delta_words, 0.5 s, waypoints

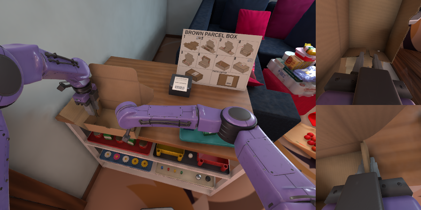R -80 558 408, 10 84 53, 98 1 -20, 14. L -302 507 426, -2 100 -4, -21 -5 -98, 28. Base. Head -2 48. Camera 1380, 0 74 67, 100 0 0

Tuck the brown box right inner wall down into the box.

R left 1 down 2 away 3 tipaway 1 close 3 L left 27 up 21 away 5 tipnear 1 ccw 11 close 1 B500500500 E499500
